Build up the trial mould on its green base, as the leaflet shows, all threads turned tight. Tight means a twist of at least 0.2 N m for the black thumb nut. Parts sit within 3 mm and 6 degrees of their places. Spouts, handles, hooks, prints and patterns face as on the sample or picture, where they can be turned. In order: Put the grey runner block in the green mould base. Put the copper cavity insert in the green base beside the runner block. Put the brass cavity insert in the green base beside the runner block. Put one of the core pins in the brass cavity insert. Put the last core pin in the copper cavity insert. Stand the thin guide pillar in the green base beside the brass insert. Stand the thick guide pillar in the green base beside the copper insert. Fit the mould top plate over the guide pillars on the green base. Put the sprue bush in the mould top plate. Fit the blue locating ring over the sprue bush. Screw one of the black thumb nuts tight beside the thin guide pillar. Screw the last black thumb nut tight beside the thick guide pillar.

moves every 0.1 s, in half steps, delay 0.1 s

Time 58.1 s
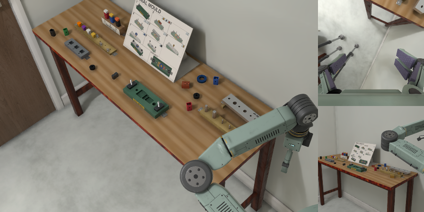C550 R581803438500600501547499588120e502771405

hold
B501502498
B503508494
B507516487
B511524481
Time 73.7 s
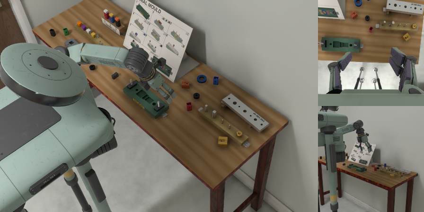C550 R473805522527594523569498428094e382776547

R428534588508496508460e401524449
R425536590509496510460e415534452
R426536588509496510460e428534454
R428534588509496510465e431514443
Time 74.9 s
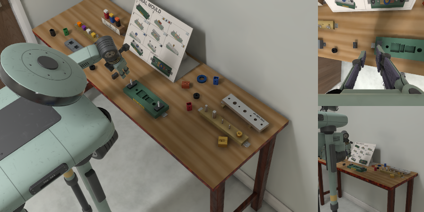C550 R429826576507592538572522434026e343795521

R443542569507498510500
R459546554506498508500
R478540531
R491530514504498502500
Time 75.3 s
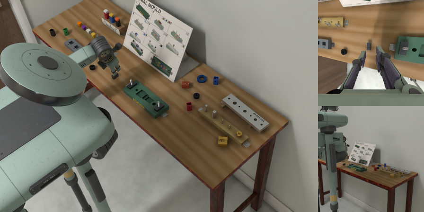C550 R416836591501591542571529436026e341800518

R498516504
hold
hold
hold
hold
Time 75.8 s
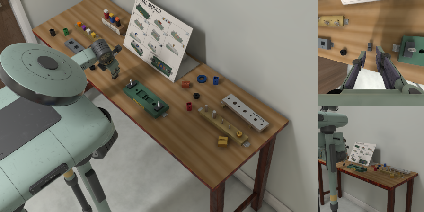C550 R415839592500590543572530437026e340802518

R500506508492500500500
R499512516484500501500
R497522524472500499500
R496528530464500500500
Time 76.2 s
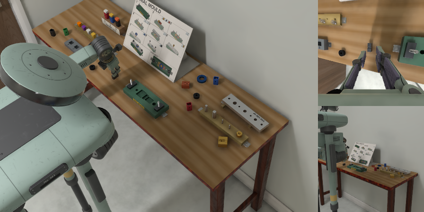C550 R415840594500592538571527435026e342801520

R496536534456500500500
R496540530456500500500
R497538520466500500500
R499536510478500501500
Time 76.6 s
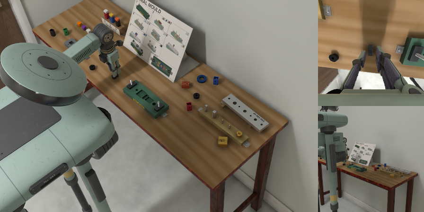C550 R414848601500600506571504430026e351801531

R500528504
R500524502498500500500
R500514500
hold
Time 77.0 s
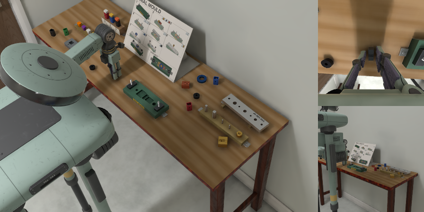C550 R414854602500600500571500430026e354804535

hold
hold
R500500500500500500473
hold
hold
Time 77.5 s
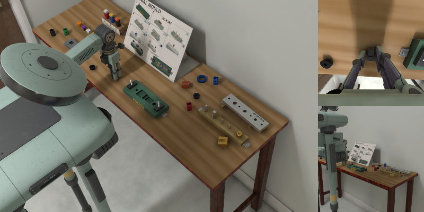C550 R414854602500600500571500430024e354804534

hold
hold
hold
hold
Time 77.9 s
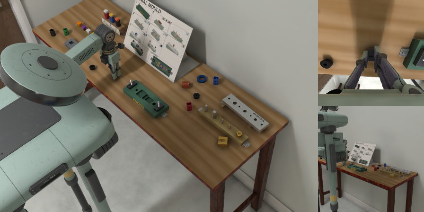C550 R414854602500600500571500430013e354804534

hold
hold
hold
R502484498
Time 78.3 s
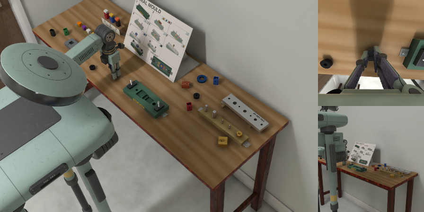C550 R414854602500600500571500430013e354804534

R508468492
R521454477500502500500
R536446462500504500500e502458498
R551438445500504500500e504444498
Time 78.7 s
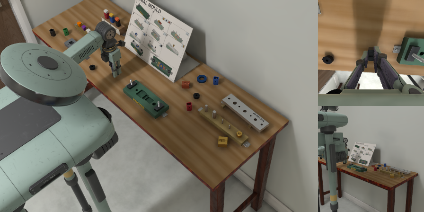C550 R416849599500600500571500430013e354801534

R563438433500504500500e508448500
R572446422500504500500
R576462420498504500500e514456503
R576480418498504500500e518446503
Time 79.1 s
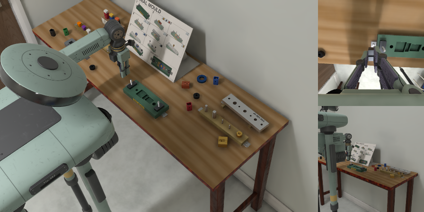C550 R428837586499600501569501428013e356791534

R580500414498504498500e524458509
R576522420498504498500e527488519
R566538430498504498500
R553544445
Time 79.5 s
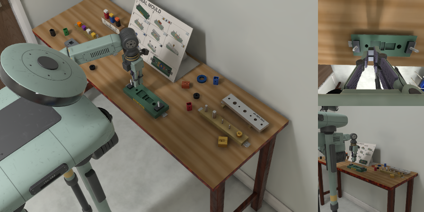C550 R446837567499600501566501425013e360783536

R536542462500502500500
R519538481
R506530494
R500518498
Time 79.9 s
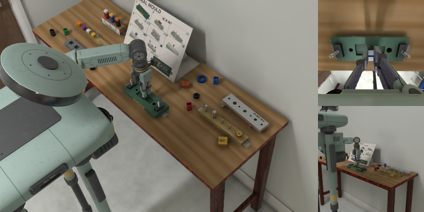C550 R452845560499600501565501424013e364785540

hold
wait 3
R498498502
R498498504500500498500
R498500506
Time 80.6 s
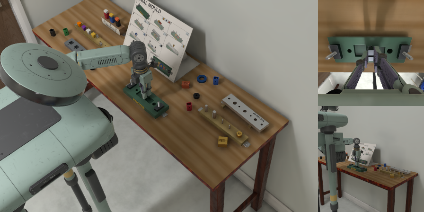C550 R452847560500600500565501424013e364787540

R498500506
R498502504
R500502502
R500506500
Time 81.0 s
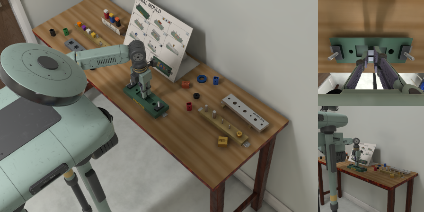C550 R452847561500600500566500424013e364787540

R500508500
R500508500
R500508500
R500508500
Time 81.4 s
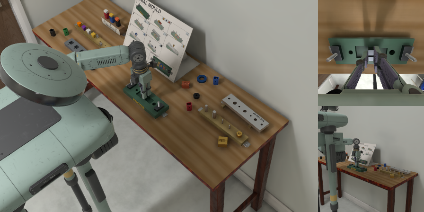C550 R452848561500600500566500424013e363788540

R500510502
R500510502
R500508502500500500500
R500506502
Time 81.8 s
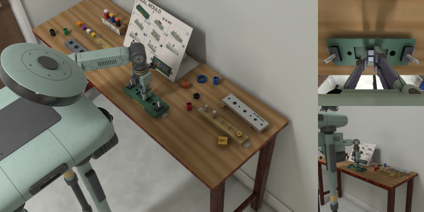C550 R452850561500600500566500424013e364789540

hold
hold
R500502502500500500510
hold
hold
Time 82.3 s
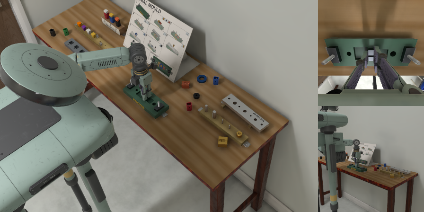C550 R452851561500600500566500425014e364789540

hold
R500502498
hold
hold
hold
